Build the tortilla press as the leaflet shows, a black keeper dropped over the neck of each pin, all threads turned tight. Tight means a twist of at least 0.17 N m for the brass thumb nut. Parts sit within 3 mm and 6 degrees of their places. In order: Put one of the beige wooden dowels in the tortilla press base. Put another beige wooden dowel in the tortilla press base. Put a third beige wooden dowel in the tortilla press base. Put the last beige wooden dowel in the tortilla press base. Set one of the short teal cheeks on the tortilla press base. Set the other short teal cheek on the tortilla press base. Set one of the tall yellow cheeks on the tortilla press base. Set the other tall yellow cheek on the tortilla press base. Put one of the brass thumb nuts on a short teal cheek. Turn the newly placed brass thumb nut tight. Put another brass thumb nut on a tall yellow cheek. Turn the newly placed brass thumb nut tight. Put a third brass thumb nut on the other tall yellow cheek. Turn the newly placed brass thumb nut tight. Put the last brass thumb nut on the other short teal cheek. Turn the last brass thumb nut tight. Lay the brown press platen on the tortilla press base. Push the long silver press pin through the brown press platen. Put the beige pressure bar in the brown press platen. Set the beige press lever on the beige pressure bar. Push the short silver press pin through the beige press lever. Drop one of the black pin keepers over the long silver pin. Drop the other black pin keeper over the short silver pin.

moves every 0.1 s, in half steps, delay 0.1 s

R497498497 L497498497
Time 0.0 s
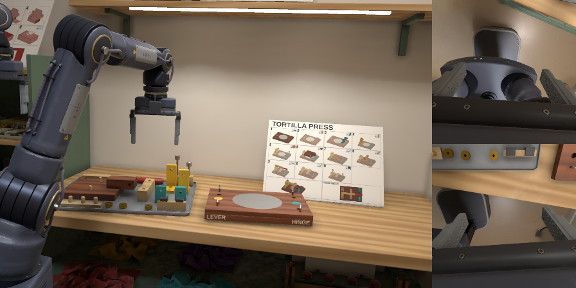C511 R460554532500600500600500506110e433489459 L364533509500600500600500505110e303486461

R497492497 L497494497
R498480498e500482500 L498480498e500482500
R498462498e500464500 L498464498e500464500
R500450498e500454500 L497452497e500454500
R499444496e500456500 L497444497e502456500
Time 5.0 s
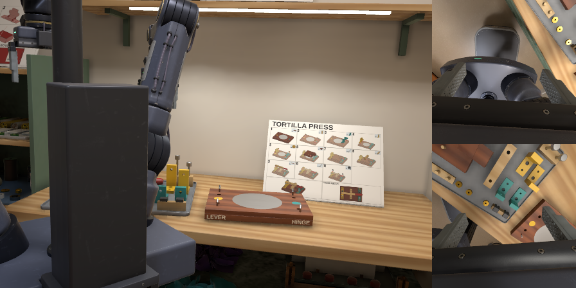C511 R456533584500600500577500564110e476469508 L393513508500600500577500564110e370465434

B478466551
B482473540
B486480530
B492488518
hold
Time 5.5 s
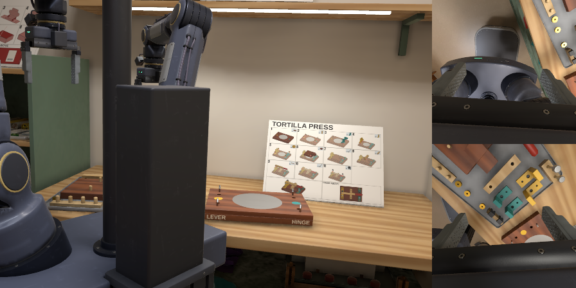C511 R451533589500600500566500575110e483469518 L400513504500600500566500575110e391465426

hold
hold
hold
hold
hold
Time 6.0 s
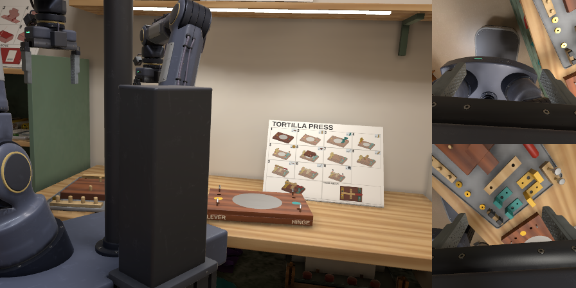C511 R450534589500600500565500576110e484469519 L400513504500600500565500576110e393465426

hold
R499500494500500500460
R486518484500498500460
R471538471500496500460
R459560460500496500500
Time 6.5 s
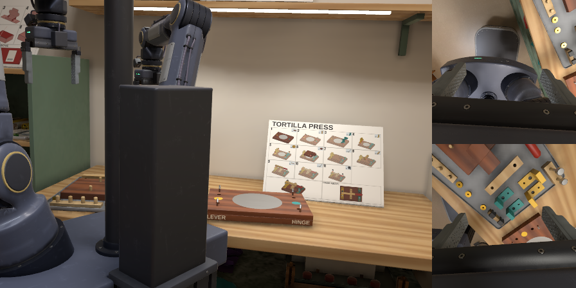C511 R448537588500600499565500576110e484469519 L400513504500600500565500576110e393465426

R451570453502496500500
R446576448502494500460
R446578446500492502460
R446576448500492502462
R446578448500494500500
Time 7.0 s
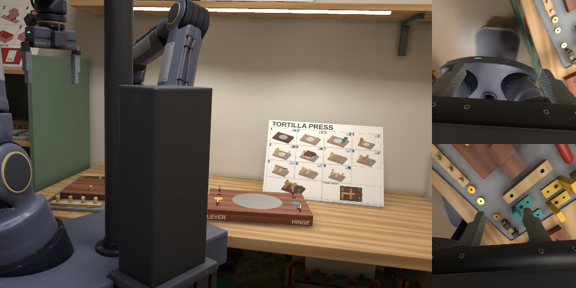C511 R435556576500600500560500580048e482469519 L400513504500600500565500576110e393465426

R446578448500494500500
R446578448500494502500
R446580448500494502500
R446576450500494502500
R448574450500494500500
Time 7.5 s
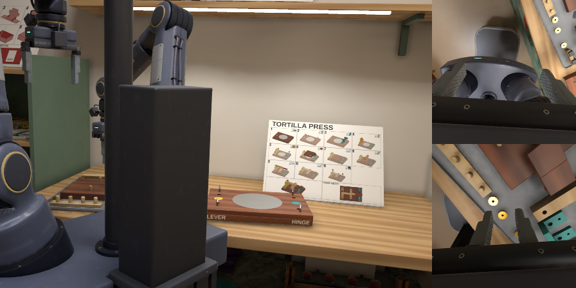C511 R420578562500600500556500583032e471471525 L400513503500600500565500576110e393465426

R454572455500494500500
R469564468
R484550483500498502500
R496528493
hold
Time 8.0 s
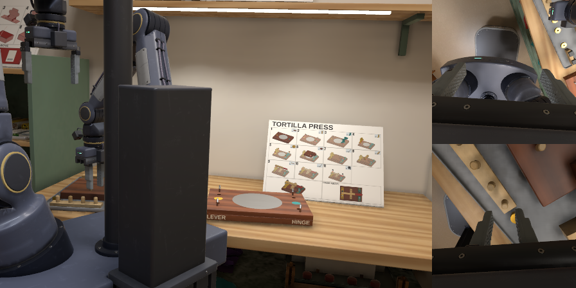C511 R411595554500600500553500585032e455475531 L400513503500600500565500576110e393465426

hold
hold
hold
R500498500
R500510500
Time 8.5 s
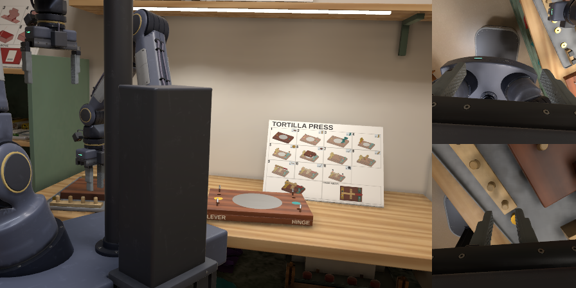C511 R412595554500600500553500585032e455475531 L400513503500600500565500576110e393465426

R500532502
R500546502
R500544500
R502530498
R502514498
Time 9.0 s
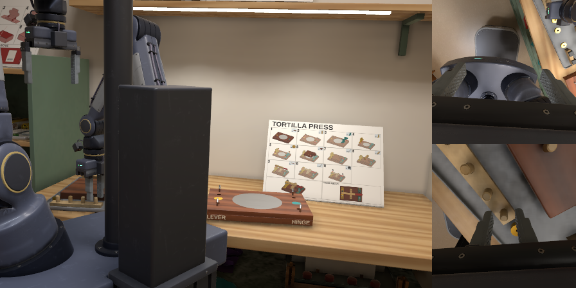C511 R411605555500600500553500585032e449479535 L400513504500600500565500576110e393465426

R502502498
hold
R502498498500500500468
hold
hold
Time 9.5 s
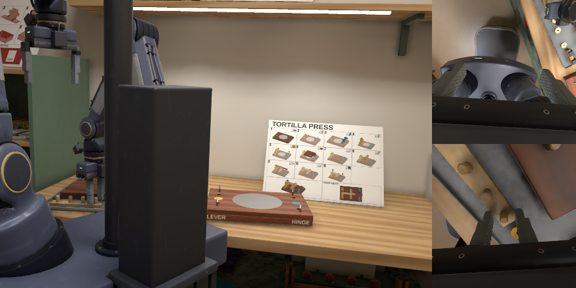C511 R412606555500600500553500585032e448480536 L400513503500600500565500576110e393465426

hold
hold
hold
hold
hold
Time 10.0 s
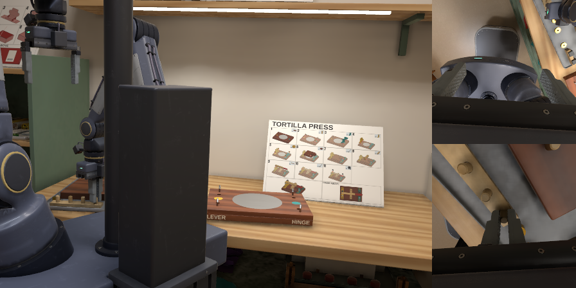C511 R412606555500600500553500585010e448480536 L400513503500600500565500576110e393465426

R502486500
R504464499
R521452504500504500500
R550452514500510500500
R576454523500514500500
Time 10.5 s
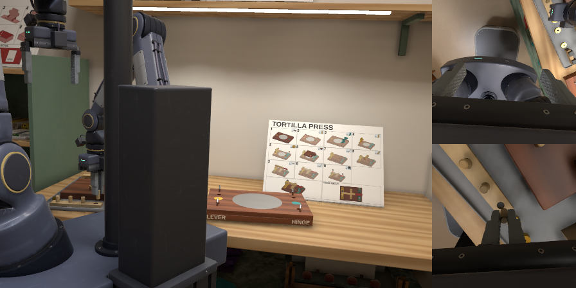C511 R415598556500600500554500584010e453477533 L400513503500600500565500576110e393465426

R589456526500516500500
R594458527500516500500
R596464527500516498500
R598474528502516498500
R600486528502516498500
